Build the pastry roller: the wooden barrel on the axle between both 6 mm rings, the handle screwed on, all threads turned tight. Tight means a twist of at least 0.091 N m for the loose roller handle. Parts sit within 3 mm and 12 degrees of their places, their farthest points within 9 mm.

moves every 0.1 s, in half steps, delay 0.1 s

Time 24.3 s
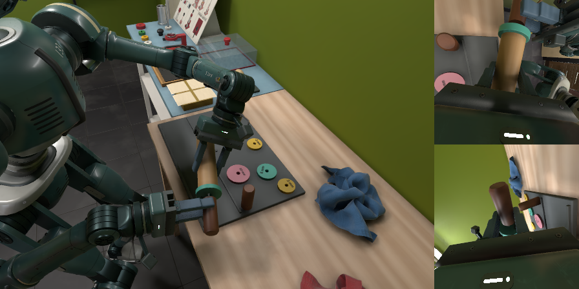C544 R498629336595512528485599508029e380655304 L494631359467584457410458489046e476604446

hold
hold
L497502500500500500513
hold
hold
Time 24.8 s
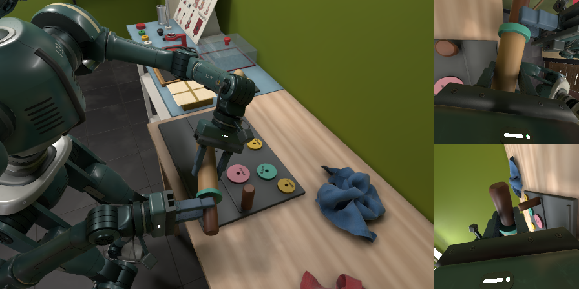C544 R498629336595512528485599508029e380655304 L494632357467584457410459489052e476604444

hold
L503494503500500500519
L511468512503500500500
L525446523506498497500
L550464535513492493500
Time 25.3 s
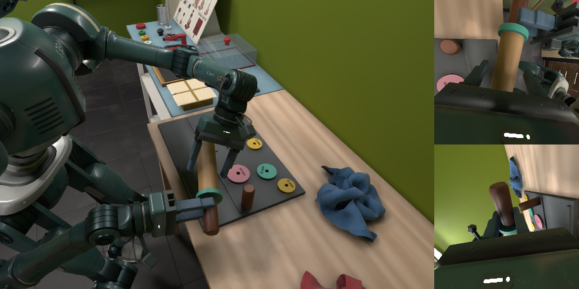C544 R498629336595512528485599508029e380655304 L495628359467584458410459488078e477602445

R497500500 L574502548522486488500
R490508496508500500500e483500511 L585530554527482485500
R483514491516500502500e467500518 L586540553530480482500
R478518488521500502500e460498519 L584546553531480484500
R476524487518500502500e459496515 L585546551530480482500
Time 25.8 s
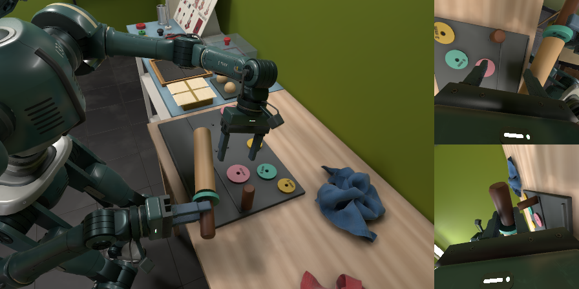C544 R496631334595511529484598514029e377655306 L515631372483595474409474468078e479594444

R475524488518500502500e460492502 L584546553530480482500
R475522488518498502500e464488488 L582544551529482484500
R476522487518498502500e465484478 L573536544524484485500
R479524487517500503500e469482474 L554528534519488488500
R479522490517500503500 L529516519512494492500
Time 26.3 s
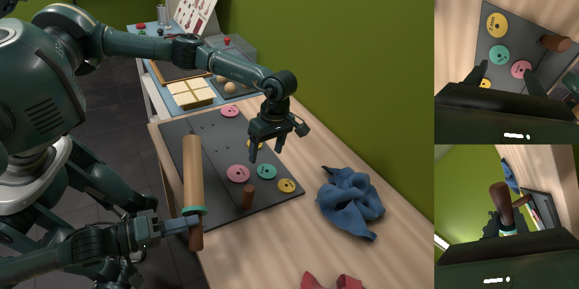C544 R490638331595509531482594529029e366652304 L536642385498600497414496450078e480590436

R480518491514500503500
R487508495510500502500
hold
hold
L500500500
R500498500
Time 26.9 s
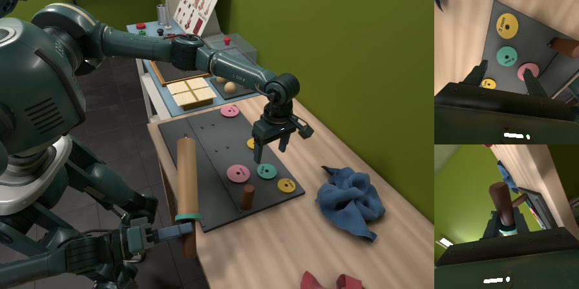C544 R487641329595508531480591536029e361649300 L538643387500600500414500448078e480590434

hold
L500504500500500500496
L501524499
L502548496
L500560497
L501558499499498501500
L500552500
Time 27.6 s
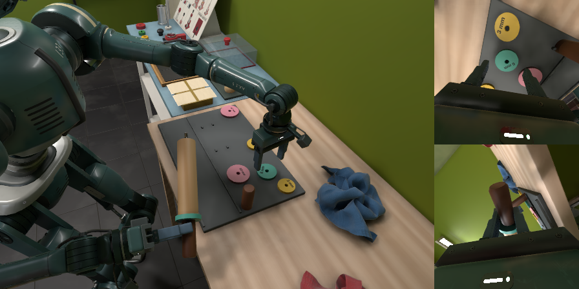C544 R487641329595508532480591536029e361649300 L538651386500600500414500448074e479593432

L499544499500500500500
L500528500
hold
hold
L500498500500500500478
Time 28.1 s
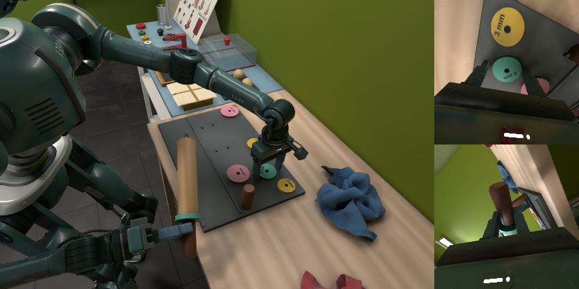C544 R487641329595508532480591536029e361649300 L538661386500600500415500448074e478597430

hold
hold
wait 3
L500498500500500500491
hold
hold
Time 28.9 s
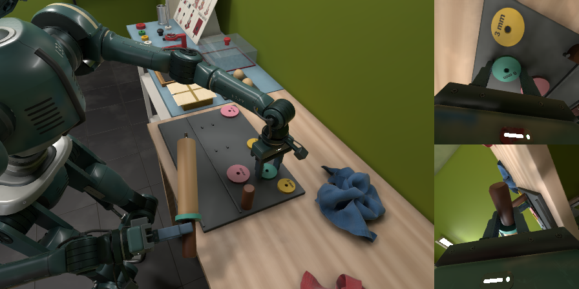C544 R487641329595508532480591536029e361649300 L539660386500600500415500448057e478597430

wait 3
L494468500494498500500
L486438503487498501500
L466430511476496501500
L443444518467492503500
L432454524463492505500
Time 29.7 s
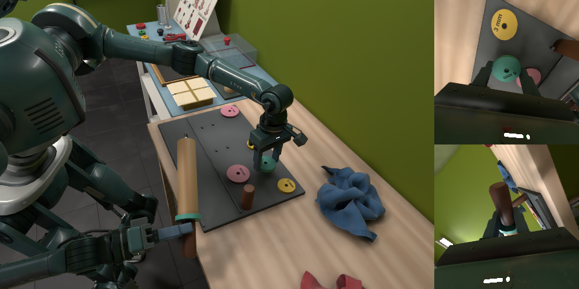C544 R487641329595508532480591536029e361649300 L535651387500600491416495447057e479595441

L427460522463492505500
L425464522463492505500
L426464524463492505500
L427462525465492503500
L426462524465492503500
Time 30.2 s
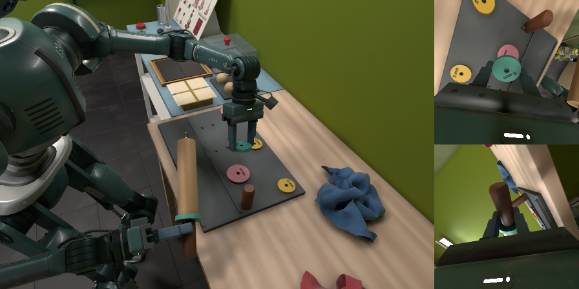C544 R487641329595508532480591536029e361649300 L517640393500591459420475445057e469601472

L427462522463492505500
L429462524463494505500
L429462521463494505500
L427464517465492503500
L426470507465492503500
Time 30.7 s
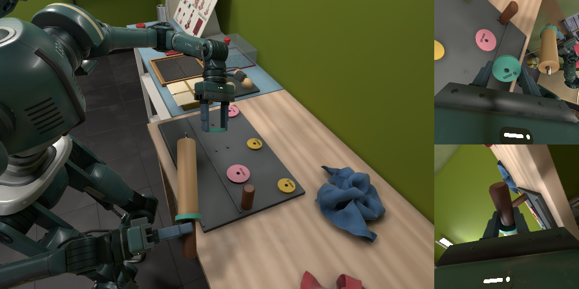C544 R487641329595508532480591536029e361649300 L498629399501573432425456451057e450603493

L425476494463492505500
L425482480463492505500
L427486470465494503500
L437490469470494501500
L451494475476494501500
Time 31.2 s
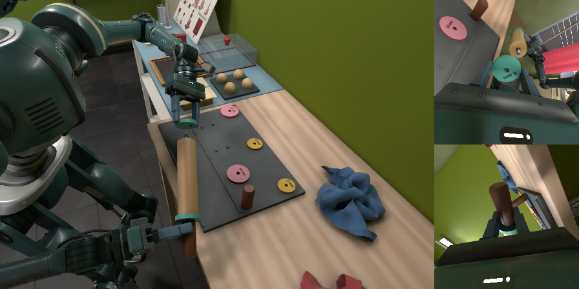C544 R487641329595508532480591536029e361649300 L478623396505548412430440463057e432600506

L472498485
L492500494496500501500
hold
hold
hold
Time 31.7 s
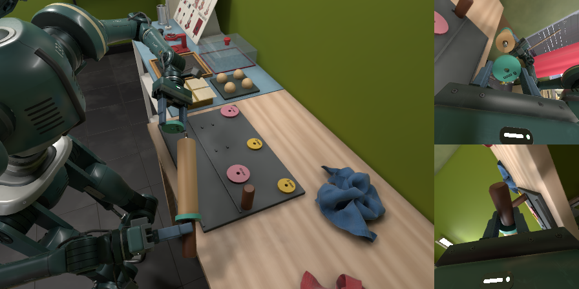C544 R487641329595508532480591536029e361649300 L471623392507538408431435468057e428600507

L521492491
L543484481
L546482476
L534488478
L519496482e526508484
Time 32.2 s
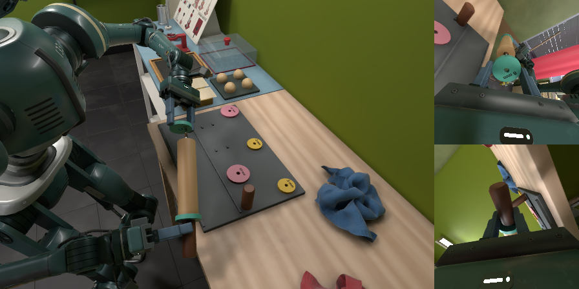C544 R487642329595508531480591536029e361649300 L478620389507538408431435468057e434604503

L509502483
L502506482
L501508477
L502510473
L502512473
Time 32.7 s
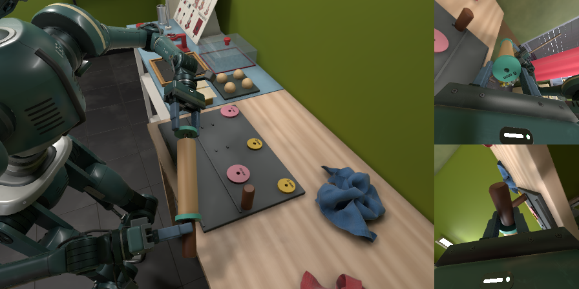C544 R487641329595508532480591536029e361649300 L481621384507538408431435468057e440607499

L500508483
hold
hold
L500498500
hold
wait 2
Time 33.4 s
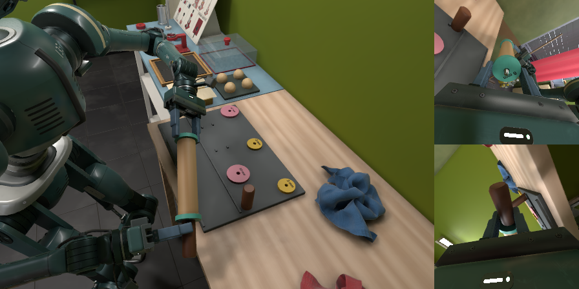C544 R487641329595508532480591536029e361649300 L481622380507538408431435468057e443609497

L500500500500500500513
hold
hold
hold
L497494517
L498482547
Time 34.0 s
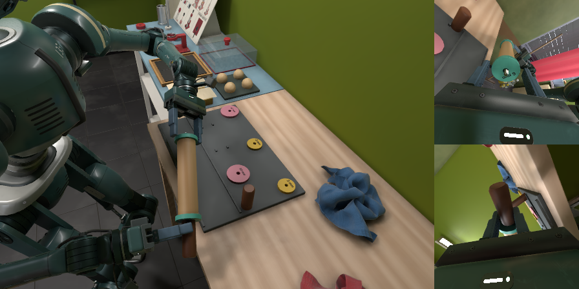C544 R487641329595508532480591536029e361649300 L481622380507538408431435468070e443609497

L514480567510502499490
L542488565523504498500
L561498547533506499500
L565506524537508498500
L557514498538506497500
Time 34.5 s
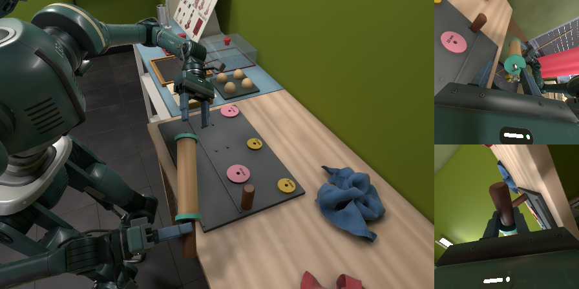C544 R487641329595508531480591536029e361649300 L488619394505550414430441461060e441603500

L549520473538506497500
L541522456538506499500
L538522447538506499500
L535522444538506497500
L534522446538506497500
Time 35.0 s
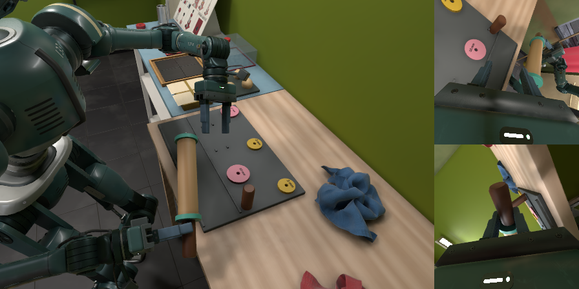C544 R487641329595508531480591536029e361649300 L501624387501577436426457448060e461601483

L535520447537504498500
L535520447537504498500
L535520447538506497500
L535520447537506498500
L535518447537506498500
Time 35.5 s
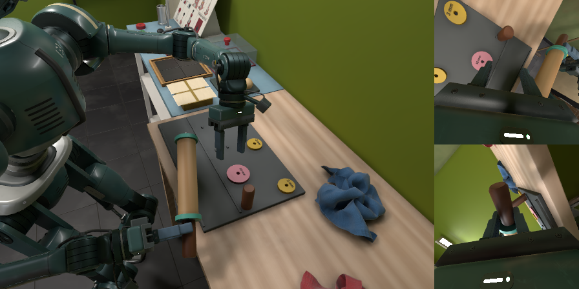C544 R487641329595508531480591536029e361649300 L511630372500594466422478441060e477594456

L537518446535506497500
L534516451533506497500
L528514460528506498500
L519508474518504499500
hold
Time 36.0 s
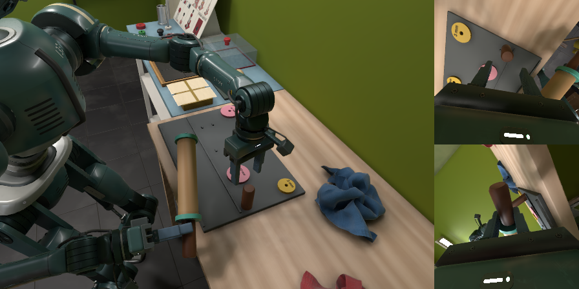C544 R487641329595508531480591536029e361649300 L520634359500600497419498442060e479586424

L503500497
L500500500500500497500
hold
hold
hold
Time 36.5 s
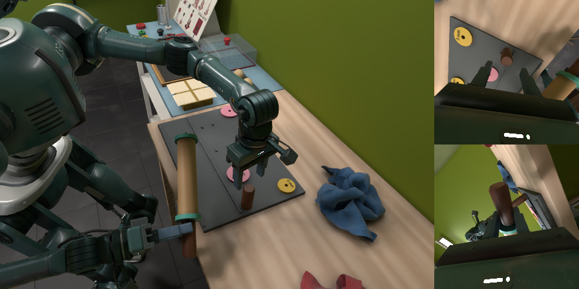C544 R487641329595508532480591536029e361649300 L521635358501600500418501442060e478585420

L503524497499498501486
L504548496
L503560497
L503558497
L500552497
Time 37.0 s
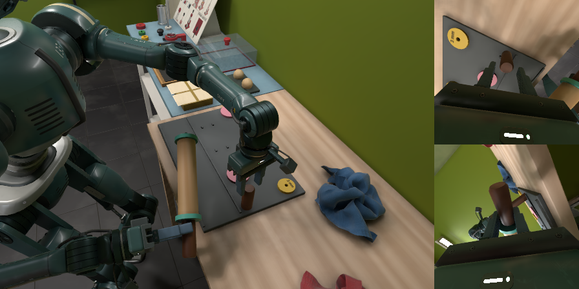C544 R487642329595508531480591536029e361649300 L521643357500600500419500441046e478589418

L499544499499500501500
L500526500
hold
hold
L500498500500500500478
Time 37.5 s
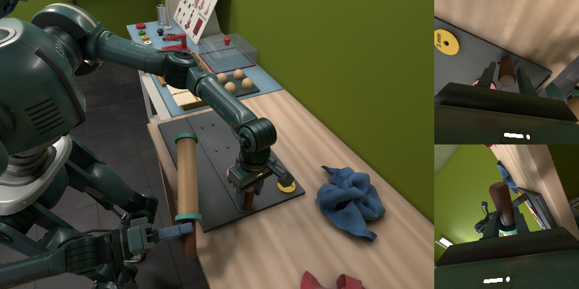C544 R487641329595508531480591536029e361649300 L522652357499600499419499442046e477593417

hold
hold
hold
hold
hold
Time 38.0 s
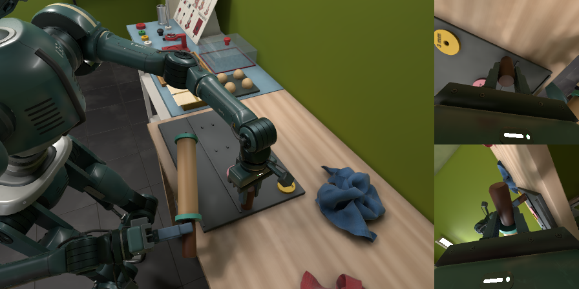C544 R487641329595508531480591536029e361649300 L522652357499600499419499442030e477593417

L499498501500500500492
hold
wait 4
L497468503494498500500
L490436510487496501500
L475432532476492504500
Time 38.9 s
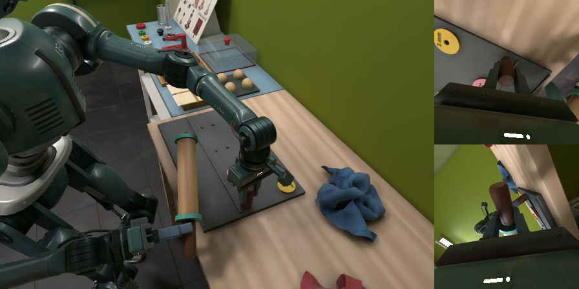C544 R487642329595508532480591536029e361649300 L521650357499600498419498441030e477592419

L456448553467490506500
L449462565464488506500
L446468568464488506500
L446472565464488506500
L448470567464488509500
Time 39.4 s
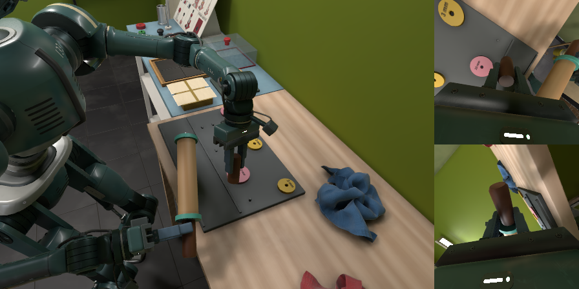C544 R487641329595508532480591536029e361649300 L511636370498596471425479437030e478595452

L448470567464488509500
L448470567464488506500
L448470567464488506500
L450470567464490506500
L450468567463490508500
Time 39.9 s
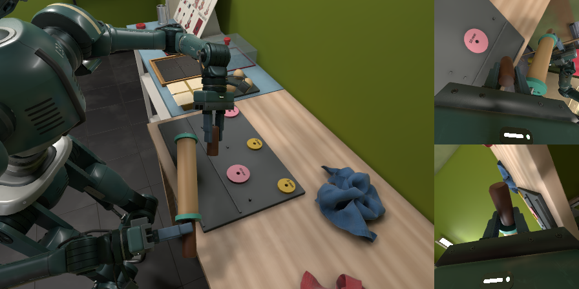C544 R487641329595508532480591536029e361649300 L497628388498581441434455440030e462601483

L449468565464488506500
L446470557464488506500
L441474542464490506500
L437480518464488506500
L435484496464488506500
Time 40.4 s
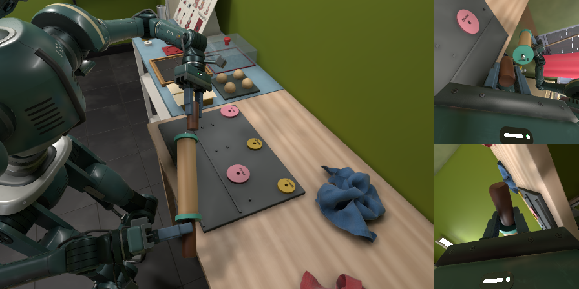C544 R487641329595508532480591536029e361649300 L483620403502558418443434452030e435596506

L441490479469490505500
L453496473477494502500
L472500482489496503500
L490500493496498501500
hold
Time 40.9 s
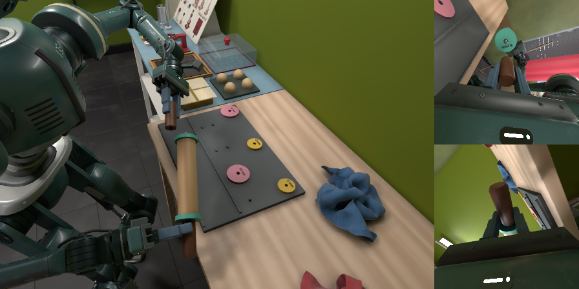C544 R487641329595508531480591536029e361649300 L470618399508538408449422464030e423589511

L500500500
hold
hold
L526494495
L548490490501502501500
L553490486
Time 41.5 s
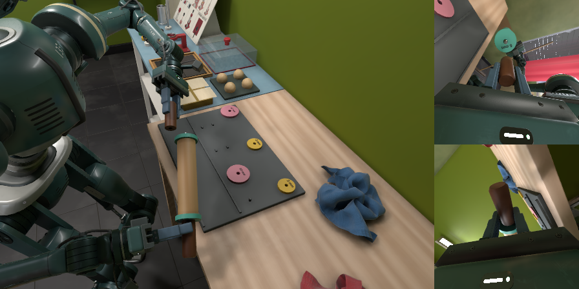C544 R487641329595508532480591536029e361649300 L471617399508537408449422464030e424591511

L543492484
L526498484
L510504485
L502506484
L500506483
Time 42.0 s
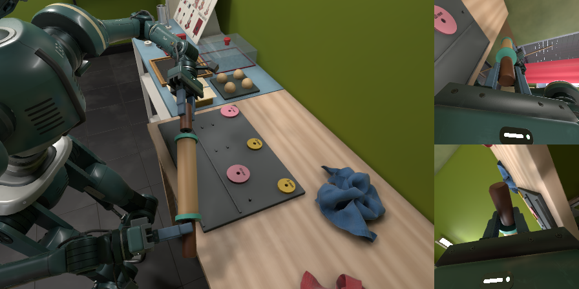C544 R487641329595508531480591536029e361649300 L481616395506538408449422464030e433599506

L500506483
L500506486
L500502492
hold
hold
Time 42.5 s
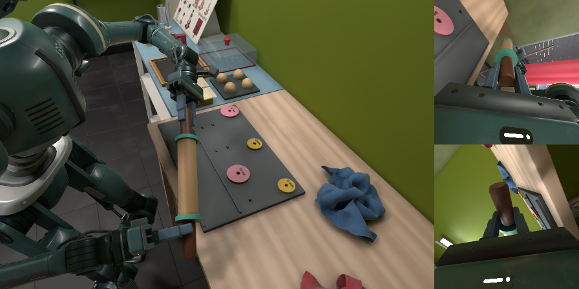C544 R487642329595508531480591536029e361649300 L481618391507538408449422464030e435601504

hold
hold
L499500499502510473508
L499500499506522445500
L497500497506530422500e500504497
L497500497506536408500
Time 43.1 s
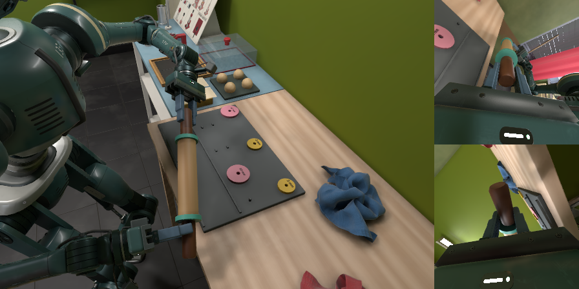C544 R487642329595508531480591536029e361649300 L481618391507538408428438469031e435602504

L497500497506538403500
L497500497508540401500
L497502497508540401500
L497502497507540400500
L497502497507540400500
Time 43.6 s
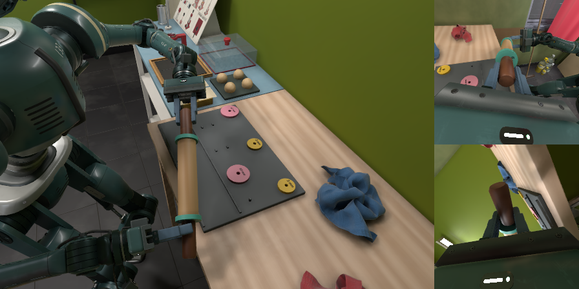C544 R487642329595508531480591536029e361649300 L481618391508538408402520500031e434605503

L497500497508540401500
L496500498508540401500
L496502498507540400500e496514496
L497502497507542400500
L497502497508542401500
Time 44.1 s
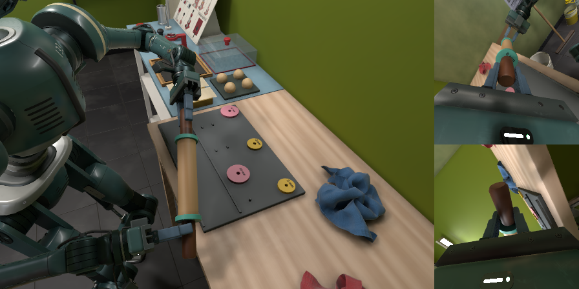C544 R487642329595508531480591536029e361649300 L480618391509537408460586531031e433609502

L499502499508540401500
L497504500508540404500
L499502499508536415500
L499502499506528431500
L499502499502516459500
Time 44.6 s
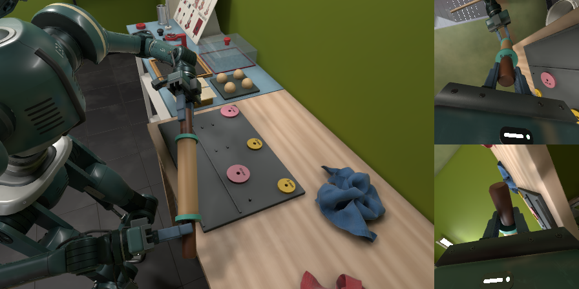C544 R487642329595508531480591536029e361649300 L480618391508537407546581536031e432614500

hold
L499500499500502497500
hold
hold
L497500497498490527510
L497500497497478555500
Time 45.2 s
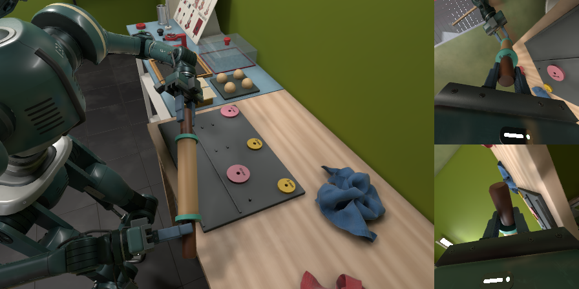C544 R487642329595508531480591536029e361649300 L480618391508537407557575534031e431615500

L499500499495470579500e507478507
L500498500492464593500
L500498500493460600500
L499498499493460600500
L500498500493460600500
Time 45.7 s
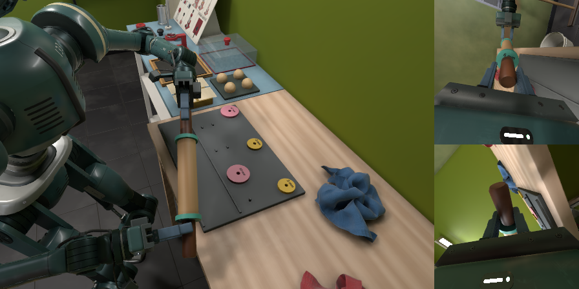C544 R487641329595508531480591535029e361649300 L480618391508537408484592536041e433611501

L500500500492460602500
L501500501492458602500
L500498500492460602500
L500500500492460602500
L503500500493460600500
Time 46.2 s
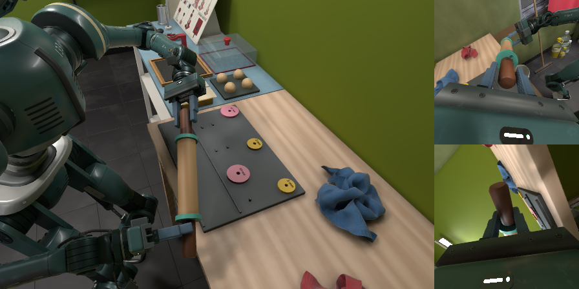C544 R487642329595508531480591535029e361649300 L480618391507538408409540509041e434606503

L501500501493460600500
L500500500493460600500
L500500500492460602500
L500500500492458602500
L500502500495458602500
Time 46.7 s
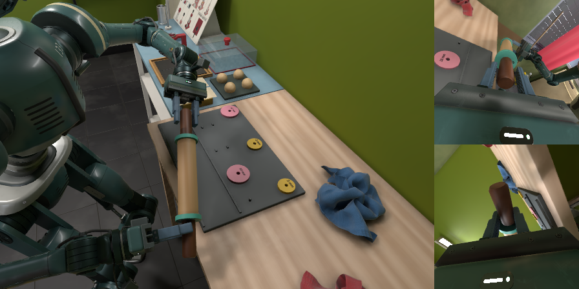C544 R487642329595508531480591535029e361649300 L481618391507538408416452474041e435603503

L500500500493460600500
L500500500492460602500
L499502501492460602500
L499500501493460600500
L500500500493460600500
